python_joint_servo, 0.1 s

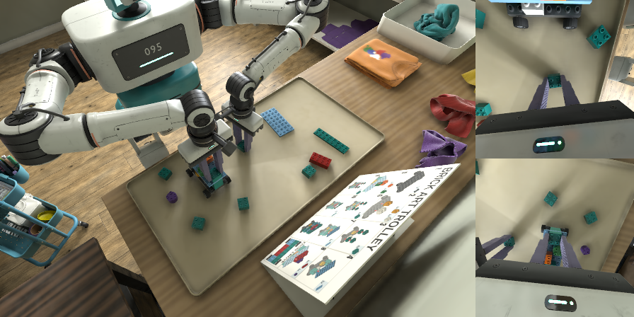R joints 105 15 -100 94 -77 83 -109, 437 -19 107, 1 0 -100, 8 -100 0, 30. L joints 98 40 -107 123 89 -77 6, 356 138 25, 0 0 -100, -97 -24 0, 30. Torso joints 259. Base. Camera 804 -149 761, -47 27 -84, 56 83 -5
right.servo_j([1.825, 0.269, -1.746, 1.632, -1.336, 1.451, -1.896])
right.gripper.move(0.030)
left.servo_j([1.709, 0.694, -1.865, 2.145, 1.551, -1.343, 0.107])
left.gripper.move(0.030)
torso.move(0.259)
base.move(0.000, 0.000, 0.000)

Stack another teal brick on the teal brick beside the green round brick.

right.servo_j([1.821, 0.268, -1.746, 1.629, -1.331, 1.452, -1.899])
right.gripper.move(0.048)
left.servo_j([1.710, 0.694, -1.864, 2.145, 1.552, -1.343, 0.106])
left.gripper.move(0.000)
